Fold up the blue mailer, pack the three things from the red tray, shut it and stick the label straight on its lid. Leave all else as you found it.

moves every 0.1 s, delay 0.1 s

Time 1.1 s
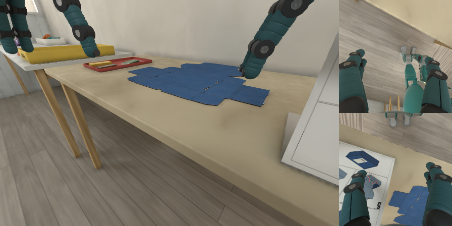C530 R537506281500600500405500531126t500425646i512574647m488574647e607455259 L453501307500600501595500468126t500575645i512426647m488426647e380458295 E518530

hold
E491498
E469494
E438488
E405482
E378477
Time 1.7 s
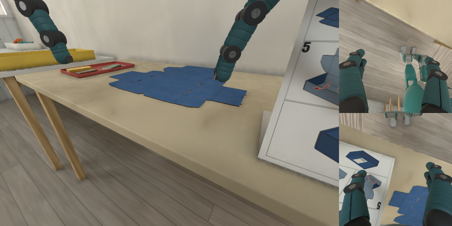C528 R524507288500600500401500510126t500425646i512574647m488574647e598456282 L436502295500600501599500489126t500575645i512426647m488426647e368459269 E506528

E360474
E356473
E364474
E384477
E414483
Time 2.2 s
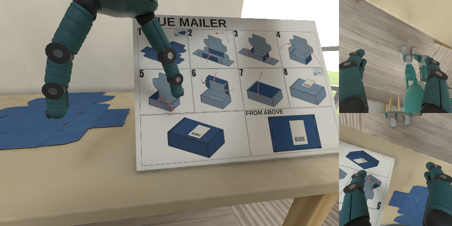C520 R476510290500600500419500442126t500425646i512574647m488574647e535459334 L405505237499600500581500558126t500575645i512426647m488426647e372463172 E464520

E449490
hold
hold
hold
hold
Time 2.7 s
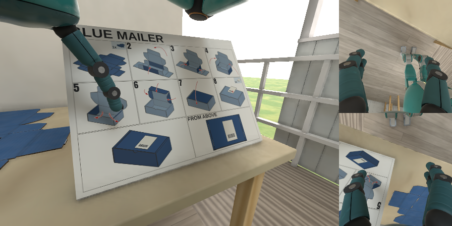C518 R464511285500600500430500428126t500425646i512574647m488574647e515460339 L405506220499600500570500572126t500575645i512426647m488426647e384463150 E454518

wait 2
E503501
E521505
E551512
E583519
E604524
E607525
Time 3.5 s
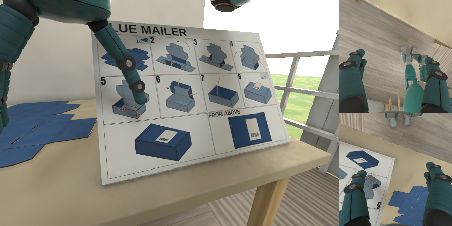C521 R479509291500600500416500446126t500425646i512574647m488574647e541459332 L406505242499600500584500554126t500575645i512426647m488426647e370462178 E467521

E589521
E557513
hold
hold
hold
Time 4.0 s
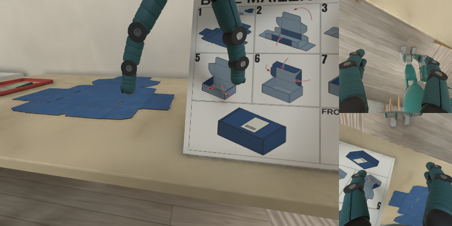C526 R504507293500600500402500480126t500425646i512574647m488574647e577457309 L418503274499600501598500519126t500575645i512426647m488426647e361460228 E489526

hold
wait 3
B500501499
B500504498
B501507497
B501510496
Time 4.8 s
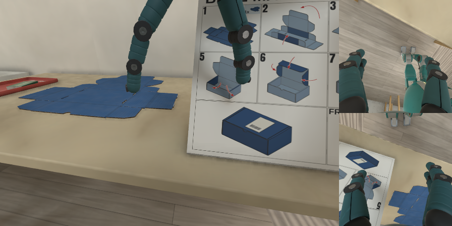C526 R505507293500600500402500481126t500425646i512574647m488574647e577457308 L419503275499600501598500519126t500575645i512426647m488426647e361460229 E489526

B502513495
B502516493
B502518492
B502520491
B503523490
